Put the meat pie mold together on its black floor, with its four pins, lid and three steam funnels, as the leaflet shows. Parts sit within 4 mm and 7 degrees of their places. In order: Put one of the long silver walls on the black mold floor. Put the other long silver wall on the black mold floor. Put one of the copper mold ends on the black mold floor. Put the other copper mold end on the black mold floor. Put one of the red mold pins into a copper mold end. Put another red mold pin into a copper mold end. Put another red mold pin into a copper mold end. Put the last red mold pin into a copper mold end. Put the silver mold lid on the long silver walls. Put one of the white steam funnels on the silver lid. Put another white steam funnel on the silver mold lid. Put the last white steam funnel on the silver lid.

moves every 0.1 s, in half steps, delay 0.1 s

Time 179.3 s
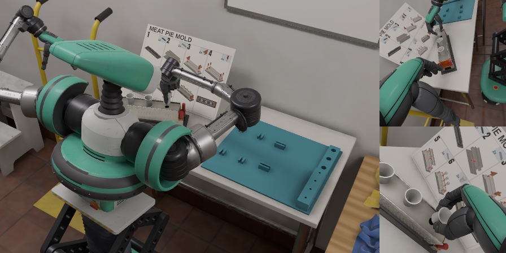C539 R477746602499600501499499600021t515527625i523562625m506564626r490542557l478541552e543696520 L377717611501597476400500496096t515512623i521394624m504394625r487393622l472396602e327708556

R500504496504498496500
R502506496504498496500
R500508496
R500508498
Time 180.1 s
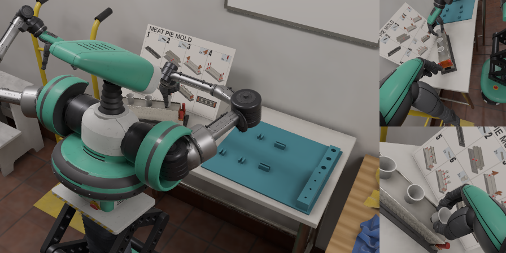C539 R477749601502600504498497600021t515527625i523562625m506564626r490542557l478541552e543697520 L377717611501597475400500496096t515512623i521394624m504394625r487393622l472396602e327708556

R500508500
R500508500
hold
hold
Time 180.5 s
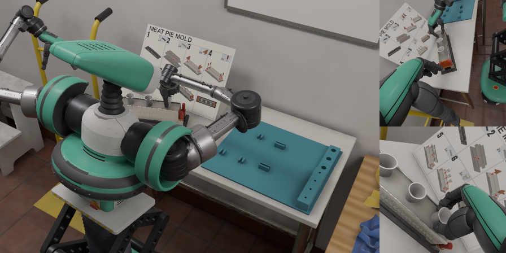C539 R477751602502600504498496600021t515527625i523562625m506564626r490542557l478541552e543698520 L377717611501597476400500496096t515512623i521394624m504394625r487393622l472396602e327708556

hold
hold
R500500498
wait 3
Rt500504499i500498499m500498499
Rt499500500i500499500m500499500
Rt500499500i500501500m500501500
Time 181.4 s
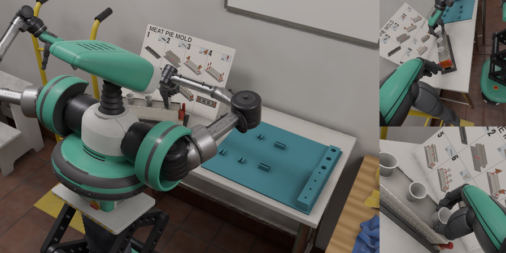C539 R477751601502600504498496600021t515527625i524562625m506564626r490542557l478541552e543698520 L377717611501597476400500496096t515512623i521394624m504394625r487393622l472396602e327708556

Rt500499500i500502500m500502500
Rt500498500i500503500m500503500
Rt500497500i500503500m500503500
Rt500493500i500509500m500508500r500498502l500499502
